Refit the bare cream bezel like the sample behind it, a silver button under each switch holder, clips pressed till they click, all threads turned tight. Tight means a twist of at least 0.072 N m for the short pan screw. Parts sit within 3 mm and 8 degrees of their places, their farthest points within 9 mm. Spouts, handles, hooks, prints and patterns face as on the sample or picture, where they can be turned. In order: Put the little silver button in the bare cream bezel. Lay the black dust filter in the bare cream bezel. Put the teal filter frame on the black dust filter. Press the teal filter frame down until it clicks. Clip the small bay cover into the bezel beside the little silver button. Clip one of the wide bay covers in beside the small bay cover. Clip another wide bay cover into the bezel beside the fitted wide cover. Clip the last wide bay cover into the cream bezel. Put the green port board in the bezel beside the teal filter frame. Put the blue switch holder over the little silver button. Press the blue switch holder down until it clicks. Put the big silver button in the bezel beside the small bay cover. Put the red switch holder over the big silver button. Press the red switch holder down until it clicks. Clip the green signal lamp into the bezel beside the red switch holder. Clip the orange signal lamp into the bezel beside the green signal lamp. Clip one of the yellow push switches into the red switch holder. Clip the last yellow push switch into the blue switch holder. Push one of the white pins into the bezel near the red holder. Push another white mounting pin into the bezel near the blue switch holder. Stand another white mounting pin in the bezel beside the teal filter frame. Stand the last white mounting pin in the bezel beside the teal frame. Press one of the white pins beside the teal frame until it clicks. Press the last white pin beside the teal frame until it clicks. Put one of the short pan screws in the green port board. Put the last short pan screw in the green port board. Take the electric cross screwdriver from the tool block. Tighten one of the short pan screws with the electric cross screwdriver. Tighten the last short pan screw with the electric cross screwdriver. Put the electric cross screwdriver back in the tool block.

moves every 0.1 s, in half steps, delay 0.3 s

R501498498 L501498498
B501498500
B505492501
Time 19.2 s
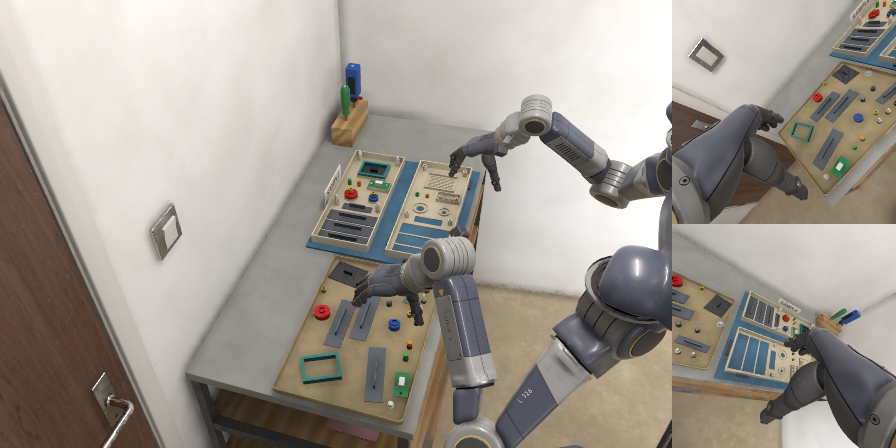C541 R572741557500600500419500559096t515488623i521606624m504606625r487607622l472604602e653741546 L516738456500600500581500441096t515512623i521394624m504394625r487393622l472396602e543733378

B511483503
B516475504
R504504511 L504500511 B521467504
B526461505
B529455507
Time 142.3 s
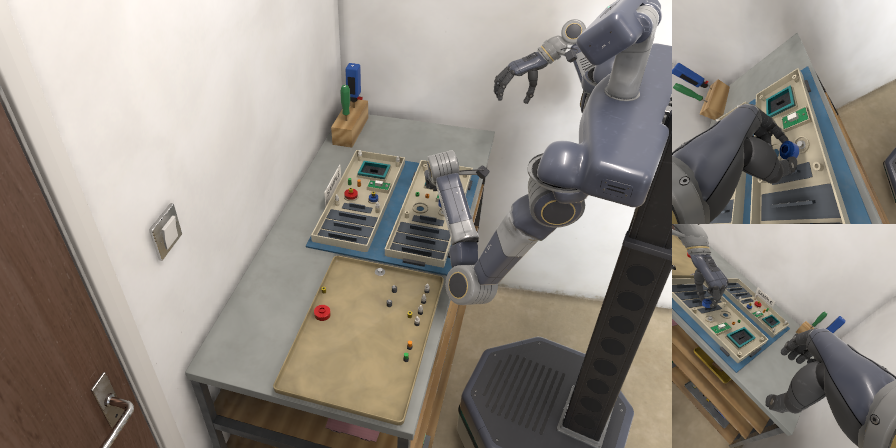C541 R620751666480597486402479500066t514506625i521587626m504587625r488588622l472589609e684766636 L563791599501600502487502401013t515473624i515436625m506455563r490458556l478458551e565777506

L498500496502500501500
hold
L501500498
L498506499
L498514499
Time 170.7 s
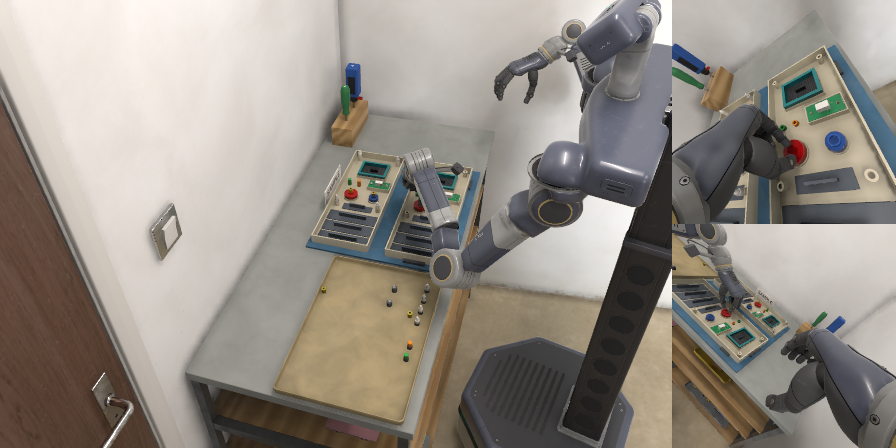C541 R620751666480597486402479500066t514506625i521587626m504587625r488588622l472589609e684766636 L547797609500600500492500400004t515469625i516443626m506457574r490460566l478461559e557771511

Lt500498500i500500499m500499500r499500500
L501502498i500498500r499500500
L500506497m500500501r500500501
L501510496
L501512496
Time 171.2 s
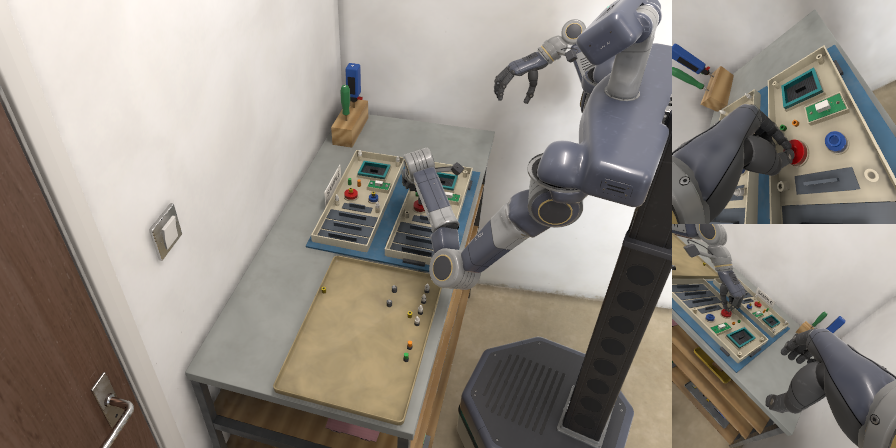C541 R620751666480597486402479500066t514506625i521587626m504587625r488588622l472589609e684766636 L547796609500600500492500400000t515461624i517448624m506457574r490460566l478461559e557771511

L501516493
L501522493
L501522493
hold
L501522493
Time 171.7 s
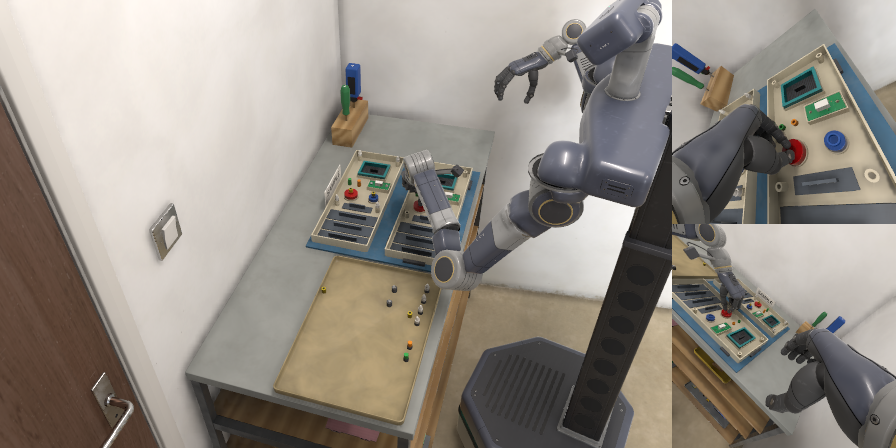C541 R620751665479597486402479500066t514506625i521587626m504587625r488588622l472589609e684766636 L547798609500600501492501400000t515462624i516445625m506457575r490460567l478461559e558772511

Li499499501
L501524493
L501528490i499498501
L501534490
hold
L501534490t500501500i499497501
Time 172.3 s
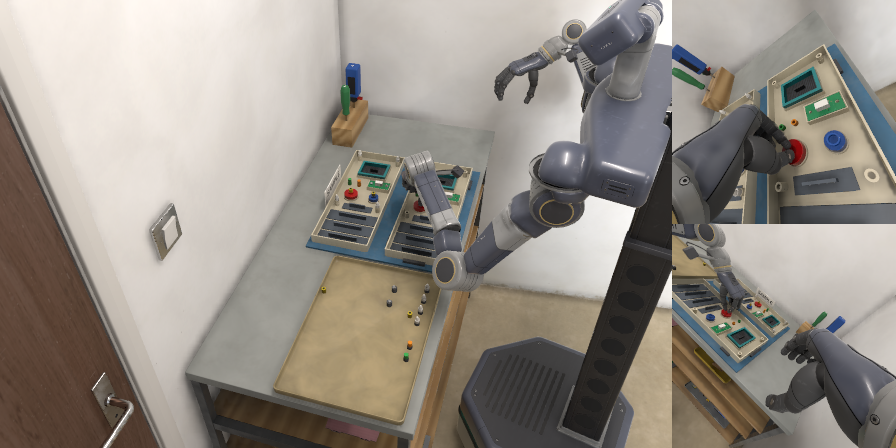C541 R620751665479597486402479500066t514506625i521587626m504587625r488588622l472589609e684766636 L547798609499600502492502400000t515462624i516445625m506457575r490460567l478461559e558772510

hold
hold
L501510496
L501486498i499496502
L500460500
L501438498i500499500e473474511
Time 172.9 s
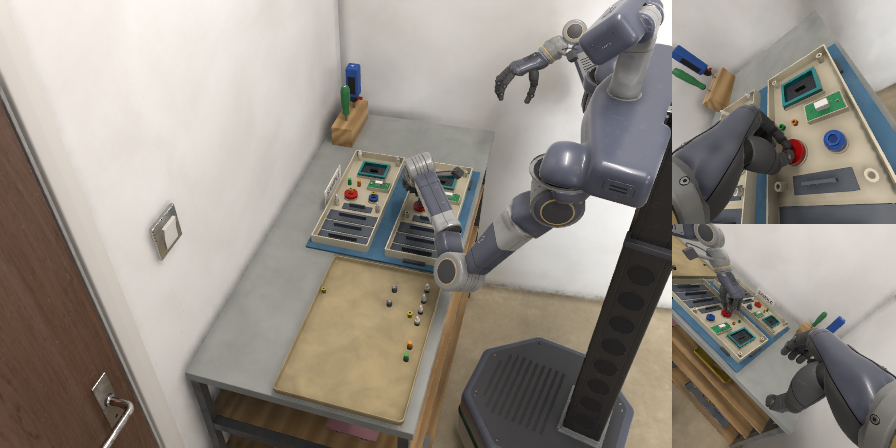C541 R620751665479597486402479500066t514506625i521587626m504587625r488588622l472589609e684766636 L547798608499600503492503400000t515462624i516445625m506457575r490460567l478461559e558773510

L504456495i500503499e479480506
L503484497
L501498498
Li500501499
hold
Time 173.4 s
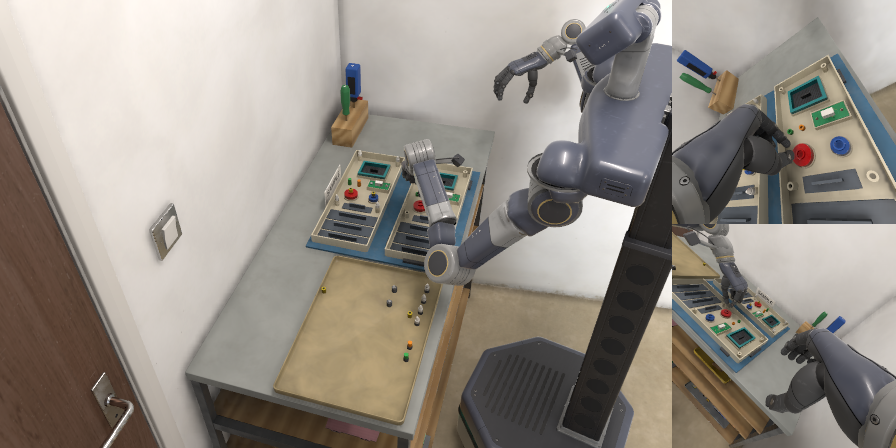C541 R620751666480597486402479500066t514506625i521587626m504587625r488588622l472589609e684766636 L547789608500600500492500400000t515462624i516443626m506457575r490460567l478461559e554769512

hold
Lt500501501i499497501
Lt500511503i499485503
Lt500529503i498468502
Lt500541499i498458498
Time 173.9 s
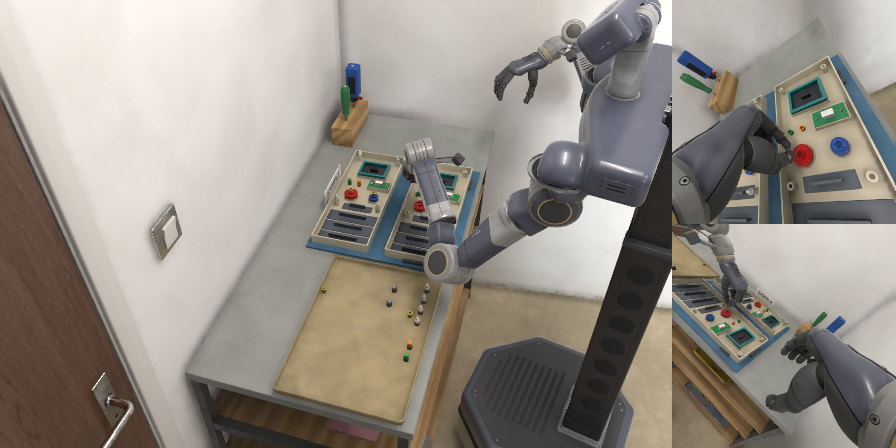C541 R620751666480597486402479500066t514506625i521587626m504587625r488588622l472589609e684766636 L548789609500600500492500400000t515463624i516445625m506457575r490460567l478461559e553768513

Lt500537496i500466496
Li501481496
hold
hold
hold
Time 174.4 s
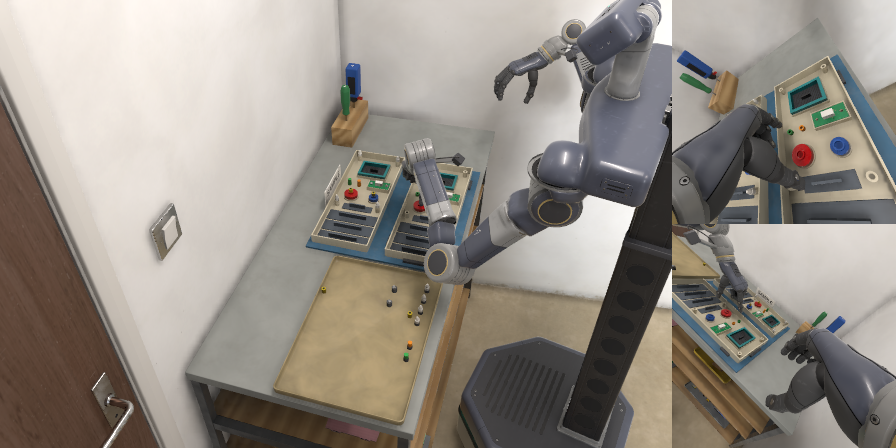C541 R620751666480597486402479500066t514506625i521587626m504587625r488588622l472589609e684766636 L548789609500600500492500400064t515506625i514398625m506457575r490460567l478461559e553768513

L496498473500496500500t500489501i500508502
L491498448500492500500t501485501i500511502
L488500422500488500500t500487499i500513501
L485500403500482500500t500490493i500512494
L484500395500478500500t500489486i500510489
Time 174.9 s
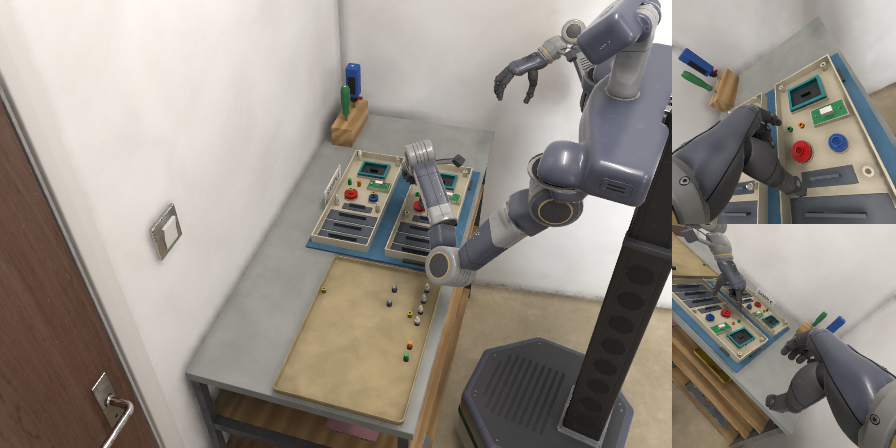C541 R620751666480597486402479500066t514506625i521587626m504587625r488588622l472589609e684766636 L547789605500600500494500400062t515505624i515399625m506457575r490460567l478461559e554769511

L485500393500478500500t501490484i501512483
L484500392498478499500t501489489i501510488e571530453
L484500392498478499500t501488495i501510494e574526465
L484500392497478500500t501490498i501510498
L482502391497480500500t501495499i500501499r500500499
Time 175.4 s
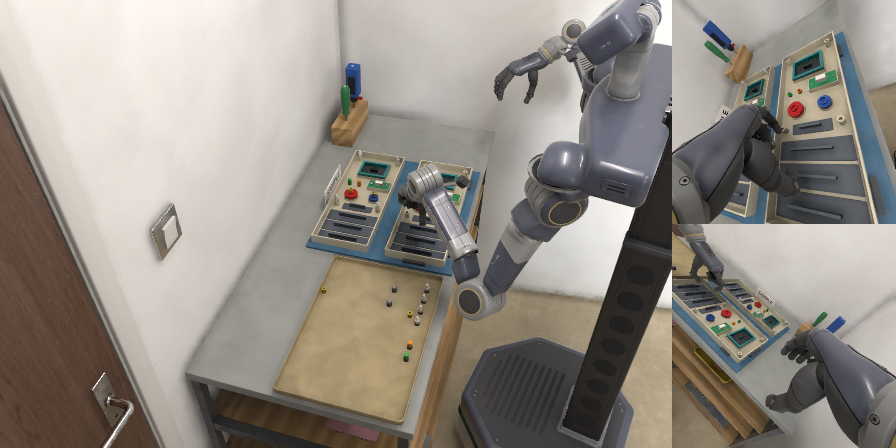C541 R620751665479597486402479500066t514506625i521587626m504587625r488588622l472589609e684766636 L543789579500600501512501401032t516486610i516421611m506457575r490460567l478461559e569779496

L482502391498480499500t500497498i501505497m500500498r500500498l501500499
L482500391498478499500t500504500i501504500m500500499r500500499l501500500
L484500392497478500500t500500501i500504501m500500501
L484502392497478500500t500498501i500503502m500500501r500500501
L484502392500478500500
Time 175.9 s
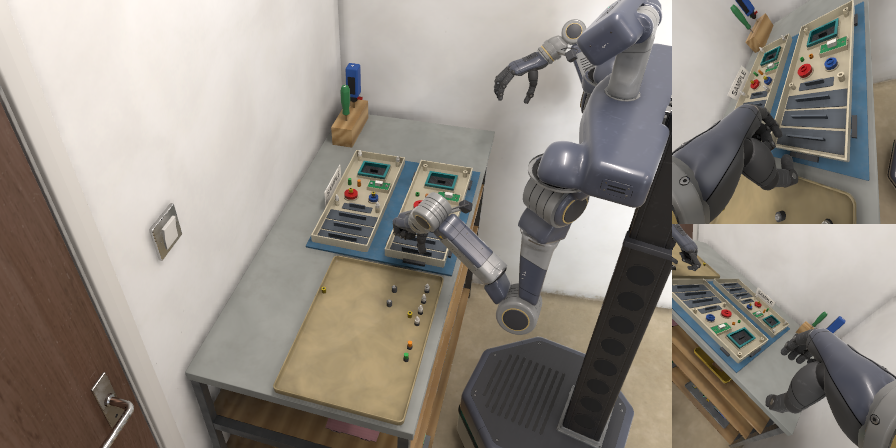C541 R620751665479597486402479500066t514506625i521587626m504587625r488588622l472589609e684766636 L537789551500600501532501405015t517474606i517431606m506457574r490460565l479461559e591785492

L482500391500478500500t500497499i500502499
L482500391498478499500t501490496i502510495m500500498r500500498l500500499
L482500391498478499500t501498500i500500499m500499500r500499500l500501500
L484500392498478499500t501497499i501503499m500500499r500500499l500500499
L484502392497480500500t500504502i499495503m500500501r500500501l500500501e489496470
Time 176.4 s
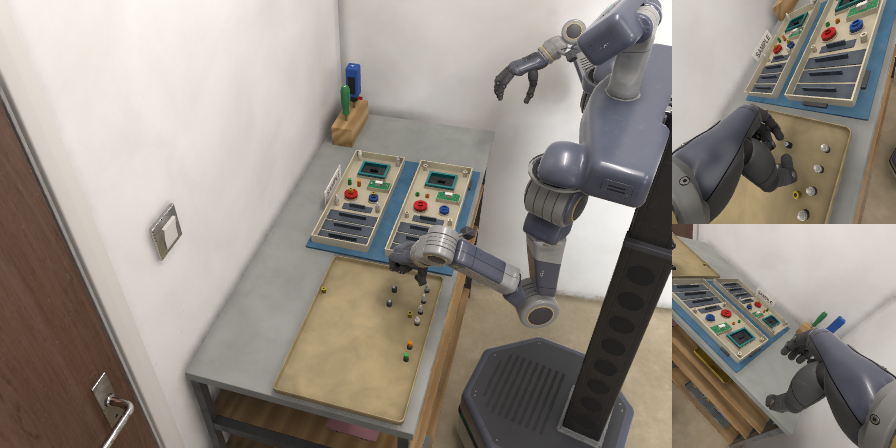C541 R620751666480597486402479500066t514506625i521587626m504587625r488588622l472589609e684766636 L532789522500600501552501414011t517472606i518435607m506457574r490460566l479461559e601787497

L483506394499480502500i499497502
L484510395500478500500
L485522401500478500500
L487536410500480500500e493500496
L492544438498484499500e497502513
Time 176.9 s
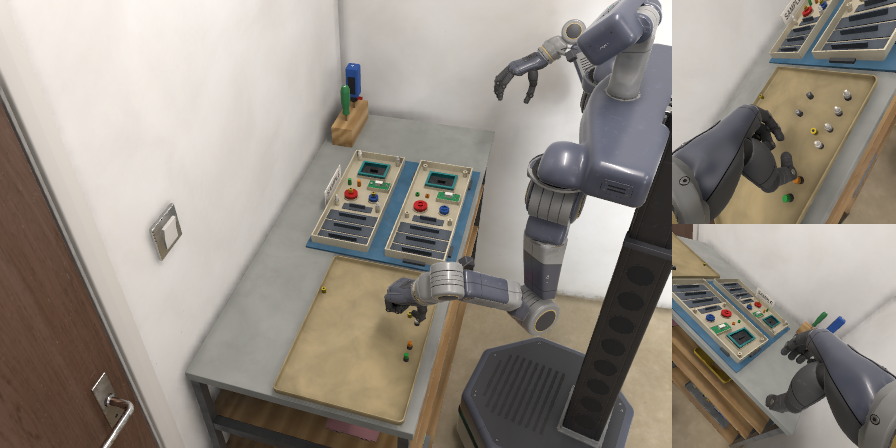C541 R620751665480597486402479500066t514506625i521587626m504587625r488588622l472589609e684766636 L527790493500600500568501427010t518471606i518436608m506457574r490460566l479461560e599786492

L497546469497492500500e502504523
L499528489e506502518
L500510497
L501500498500500500500
hold
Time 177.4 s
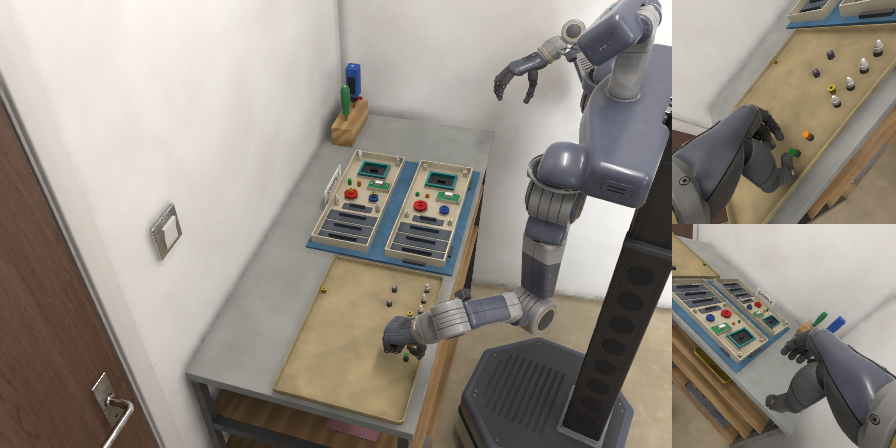C541 R620751665480597486402479500066t514506625i521587626m504587625r488588622l472589609e684766637 L525800476500600500577500436011t518471607i517435608m506457574r490460566l479461560e598786492

L501500498
L501510498
L501518498
L501522498
L501520498
hold
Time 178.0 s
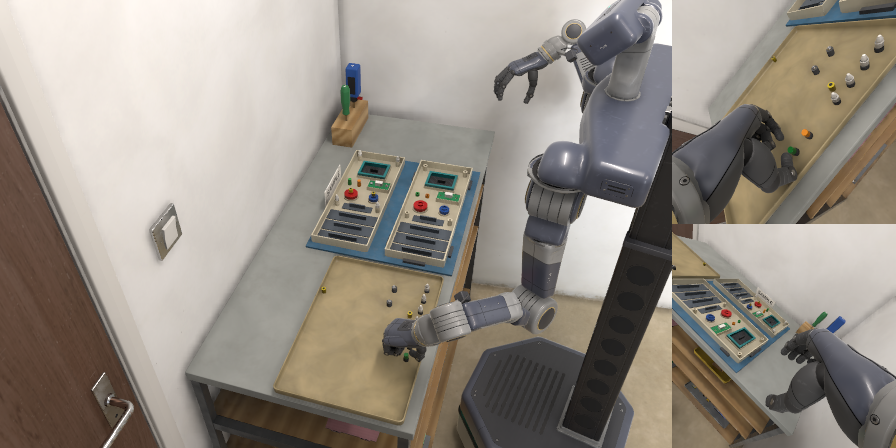C541 R620751665480597486402479500066t514506625i521587626m504587625r488588622l472589609e684766636 L525801476500600500577500436011t518471607i517435608m506457574r490460566l479461560e598786493

L503502497
hold
Lt500495500i501505500
hold
Li501505500
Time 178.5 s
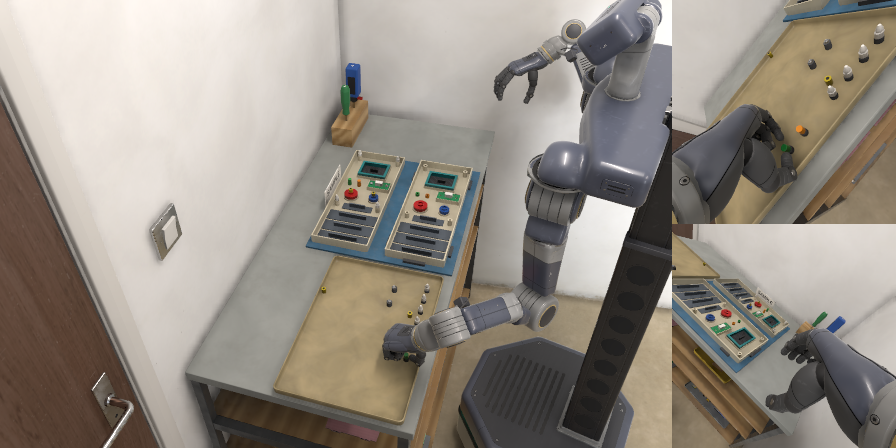C541 R620751665480597486402479500066t514506625i521587626m504587625r488588622l472589609e684766636 L525805476500600500577500436011t518471607i517435608m506457574r490460566l479461560e599786494

Lt500498500i500505500
Li500505500
Lt500498500i500505500
Lt500501499i500501499
Lt501498498i501503498m500500499r500500498l500500499
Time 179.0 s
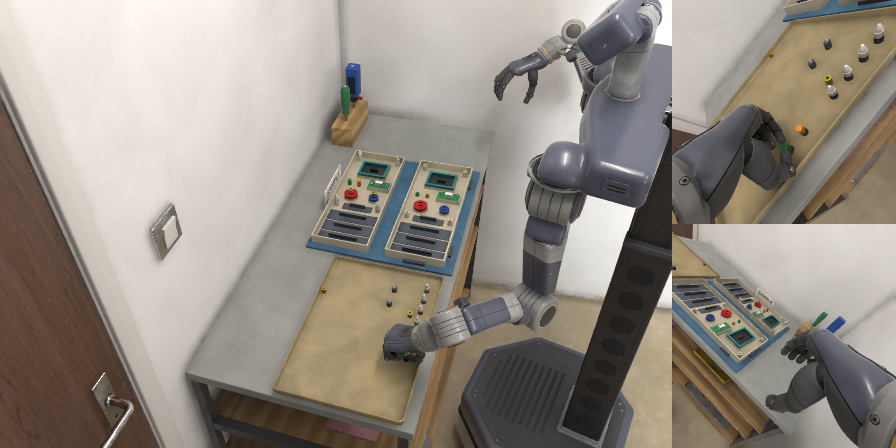C541 R620751665480597486402479500066t514506625i521587626m504587625r488588622l472589609e684766636 L525805476500600500577500436003t518466607i518441608m506457574r490460566l479461560e599786494

Lt501495496i501505496m500500497r500500497l501500497
Lt501494497i501506497
Lt500493497i501507497m500500497r500500497l501499497
Lt500494498m500500497r500500497
Lm500500497r500500497l500500498
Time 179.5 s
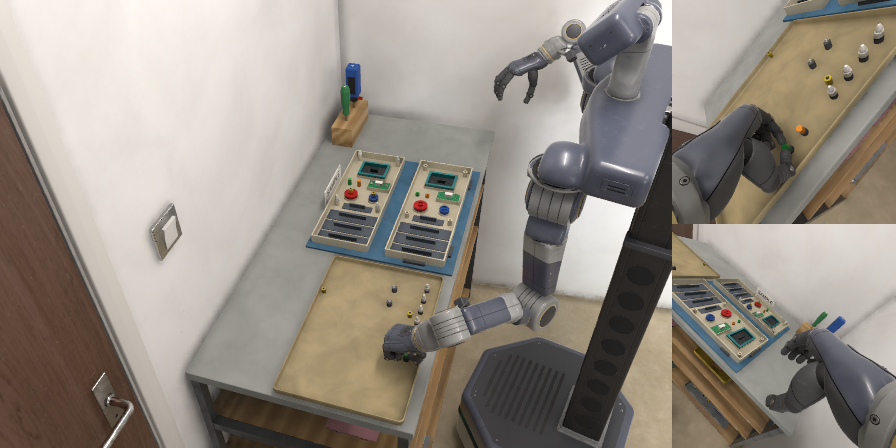C541 R620751665480597486402479500066t514506625i521587626m504587625r488588622l472589609e684766636 L525805476500600500577500436001t518466606i519444608m506457573r490460564l479461558e599786494

Lm500500497r500500497l500500498
hold
Lm500500497r500499497l500499498
hold
L503502500m500500497l500499498
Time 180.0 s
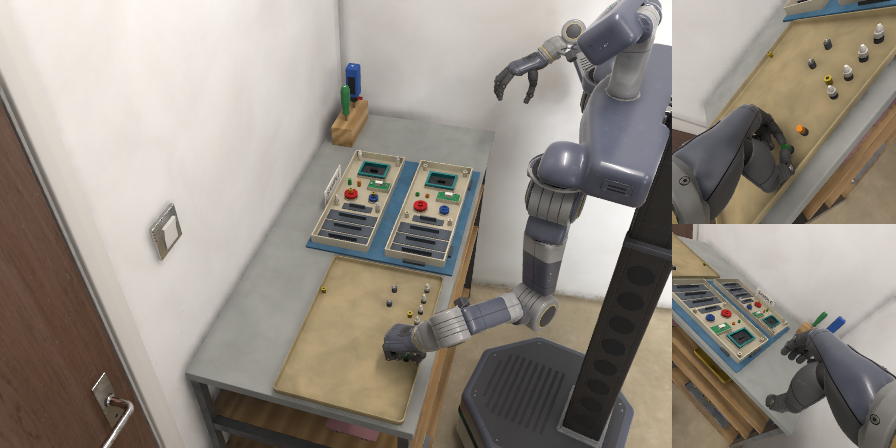C541 R620751665480597486402479500066t514506625i521587626m504587625r488588622l472589609e684766636 L525805476500600500577500436000t518465606i519444608m507456568r490460560l479460554e599786494

Lm500499498r499499499
hold
hold
L503480500m500499499r500499499l500499499
L502458504
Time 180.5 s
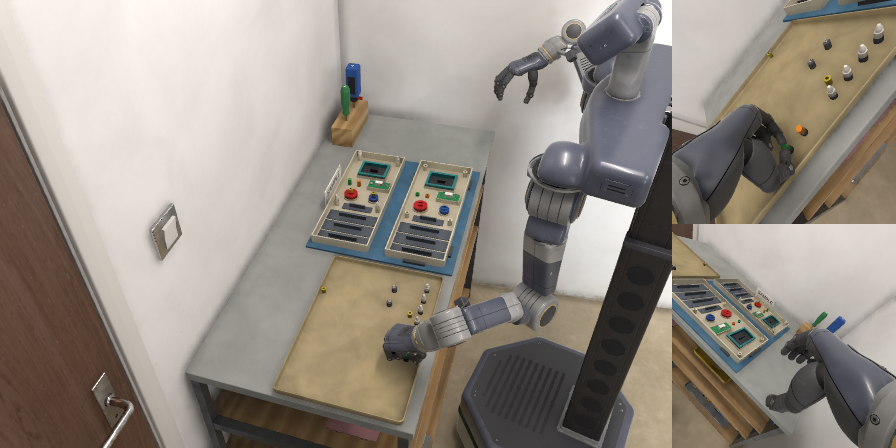C541 R620751665480597486402479500066t514506625i521587626m504587625r488588622l472589609e684766636 L525805476500600500577500436000t518465606i519444608m507456564r490459557l478459552e599786495

L505438522500506500500
L508430546500514500500
L511444574500520500500
L515466594500520500500
L517482604502520501500
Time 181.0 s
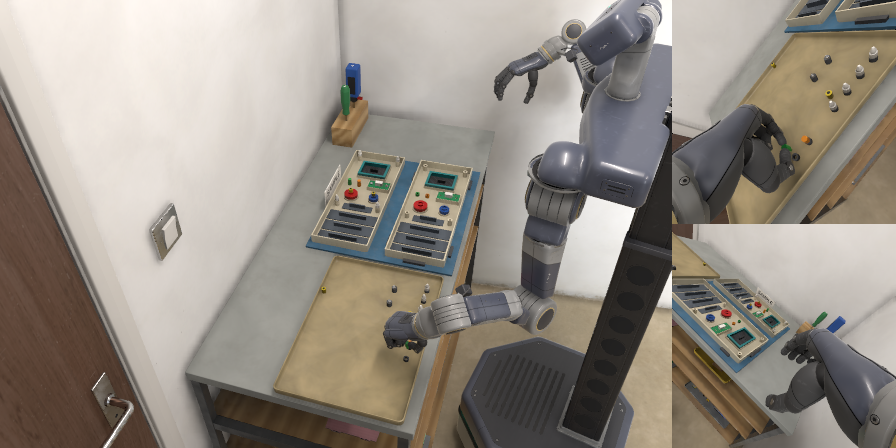C541 R620751665480597486402479500066t514506625i521587626m504587625r488588622l472589609e684766636 L525795479500600500575500434001t518465606i519444608m507455563r490458556l478458551e597786492

L516492608503522500500
L515498607501522498500
L516500605500520500500
L516500605502520501500
L516498605502522501500
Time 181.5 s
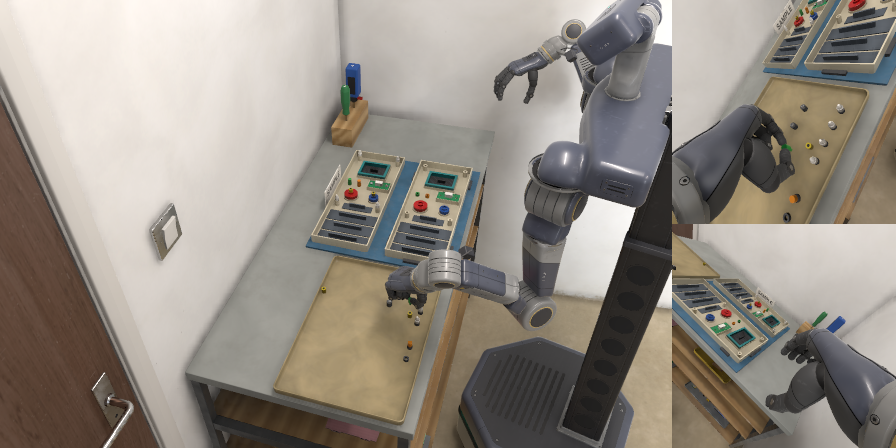C541 R620751666480597486402479500066t514506625i521587626m504587625r488588622l472589609e684766636 L529789506500600500561500420001t518465606i519444608m507455563r490458556l478458551e598786495

L516500605501522498500
L515500607500520500500
L515500607502520501500e466496482
L516498605502522501500
L516498605503522500500
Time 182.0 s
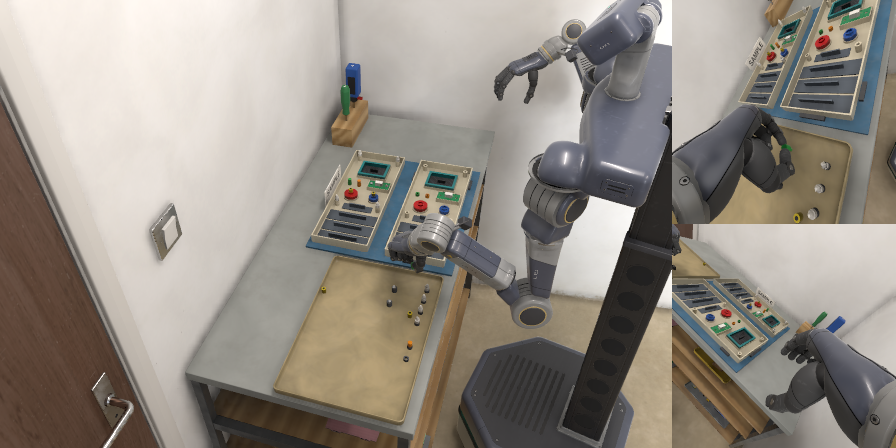C541 R620751665480597486402479500066t514506625i521587626m504587625r488588622l472589609e684766636 L534789536501600499544499410001t518465606i519444608m507455563r490458556l478458551e598787497

L515498607503520500500
L515500607503520500500
L515500607502522501500
L515498607502522501500
L513498605503520500500
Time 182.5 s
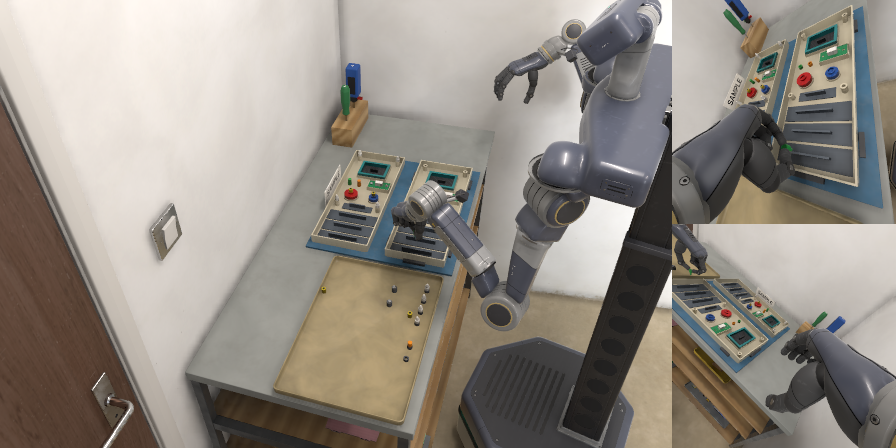C541 R620751665480597486402479500066t514506625i521587626m504587625r488588622l472589609e684766636 L538789565500600499525499403001t518465606i519444608m507455563r490458556l478458551e583784493

L513498605503520500500
L513498605503520500500
L513500605503520500500e445456566
L513506605503520500500
L513518600503520500500
